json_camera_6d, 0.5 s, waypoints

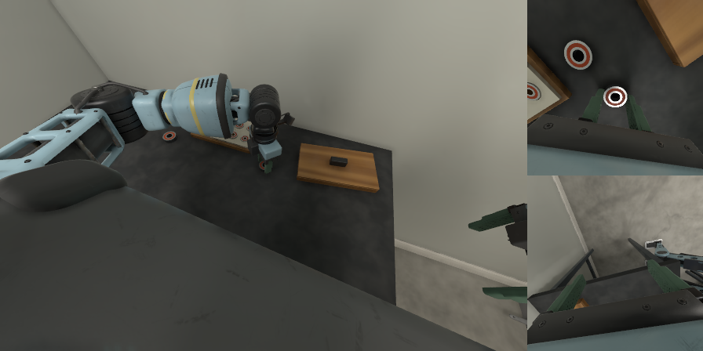R 407 147 320, 0 55 83, -39 77 -51, 110. L 3 -37 561, 1 54 84, 42 76 -50, 39. Base. Head 23 57. Camera 1257, 0 -54 -84
{"right": {"position": [0.407, 0.147, 0.320], "rotation": [0.921, 0.327, -0.213, -0.391, 0.766, -0.511], "gripper": 0.110}, "left": {"position": [0.003, -0.037, 0.561], "rotation": [0.908, -0.354, 0.224, 0.419, 0.761, -0.496], "gripper": 0.039}, "base": [0.000, 0.000, 0.000], "head": [0.400, 0.999]}

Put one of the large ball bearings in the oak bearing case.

{"right": {"position": [0.407, 0.147, 0.319], "rotation": [0.921, 0.327, -0.213, -0.391, 0.766, -0.511], "gripper": 0.110}, "left": {"position": [-0.003, -0.059, 0.539], "rotation": [0.908, -0.353, 0.224, 0.418, 0.761, -0.496], "gripper": 0.035}, "base": [0.000, 0.000, 0.000], "head": [0.400, 0.999]}
